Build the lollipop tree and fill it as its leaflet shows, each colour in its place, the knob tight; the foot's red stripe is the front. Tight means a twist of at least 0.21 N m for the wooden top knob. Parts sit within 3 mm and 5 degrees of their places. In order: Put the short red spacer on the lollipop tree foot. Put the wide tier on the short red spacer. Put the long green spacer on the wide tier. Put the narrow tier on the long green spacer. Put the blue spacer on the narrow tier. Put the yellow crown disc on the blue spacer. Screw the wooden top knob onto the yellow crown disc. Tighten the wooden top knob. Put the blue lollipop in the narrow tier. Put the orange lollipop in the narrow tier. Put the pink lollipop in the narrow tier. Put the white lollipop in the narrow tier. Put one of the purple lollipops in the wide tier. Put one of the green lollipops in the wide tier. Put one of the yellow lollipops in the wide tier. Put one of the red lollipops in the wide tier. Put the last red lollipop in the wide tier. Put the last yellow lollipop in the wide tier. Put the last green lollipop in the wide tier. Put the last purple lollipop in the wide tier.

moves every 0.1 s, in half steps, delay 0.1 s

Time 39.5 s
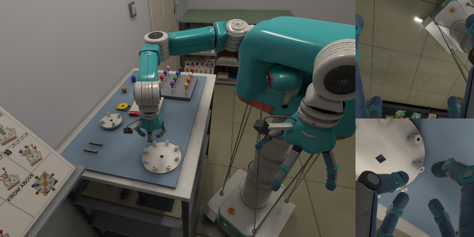C540 R471625379495598519510481598038t500481623i533500623m500533623r481500623e476566444 L555584316500600500430500571126t500573623i573500623m500427623r427500623e621540287

R498496407497530490500
R497498428498524492500
R500498452499516496500
R500496477499508498500
hold
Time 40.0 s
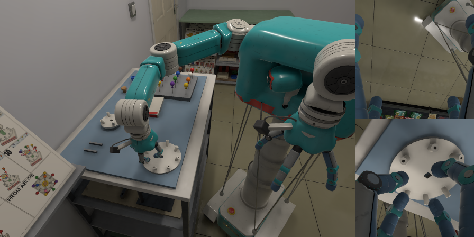C540 R471625359507598519530480593038t500481623i533500623m500533623r481500623e484568420 L555583316500600500430500571126t500573623i573500623m500427623r427500623e621540287

R501498502
hold
hold
hold
Rt500481501i518500501m500492502r490500500
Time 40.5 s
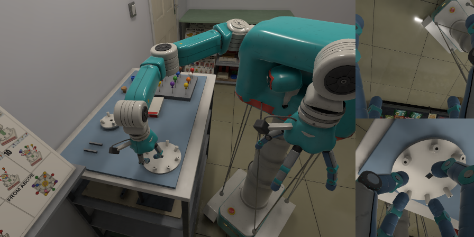C540 R470625359507598519530480593038t500481623i533500623m500533623r481500623e485568419 L555583316500600500430500571126t500573623i573500623m500427623r427500623e621540287

Rt500480501i519500501r483500503
Rt500480500i519500500m500492502r481500504
Rt500488499i515500499m500491501r481500502
Ri512500499m500490499r480500500
Ri509500499m500488498r480500499
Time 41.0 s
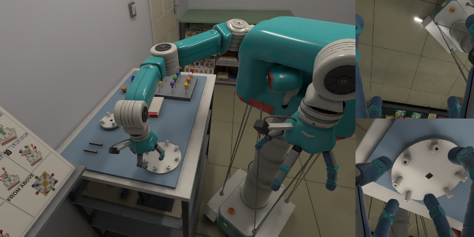C540 R470625359507598519530480593052t500458623i556500624m500523626r460500627e485568419 L555583317500600500430500571126t500573623i573500623m500427623r427500623e621540287

Ri507500500m500487497r480500498
Ri506500500m500488497r482500497
Ri505500500m500489497r488500497
Ri503500500
hold
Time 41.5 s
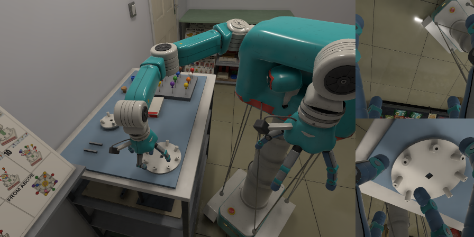C540 R470625359507598519530480593037t500456623i567500623m500506622r434500624e485568419 L555583317500600500430500571126t500573623i573500623m500427623r427500623e621540287

hold
R509518510
R517542518
R516556522
R512558520
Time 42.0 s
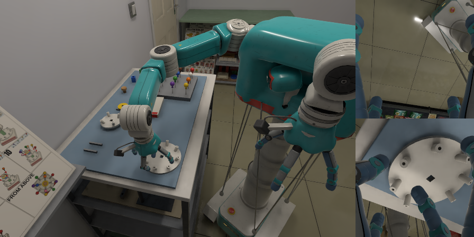C540 R473632361507598519530480593034t500456623i568500623m500503621r432500623e484571421 L555583317500600500430500571126t500573623i573500623m500427623r427500623e621540287

R508552514
R507540511
R504522507
hold
hold
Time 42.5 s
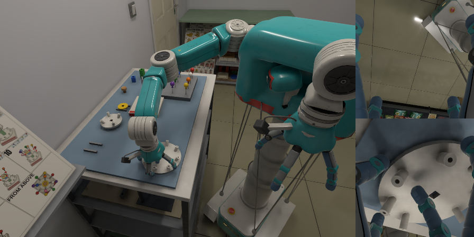C540 R474643364507598518530480593034t500456623i568500623m500503621r432500623e484577424 L555583317500600500430500571126t500573623i573500623m500427623r427500623e621540287

hold
Rt500505500i495500500m500499502r505500500
hold
Rt500505500r505500500
Rt500505500i496500500r504500500
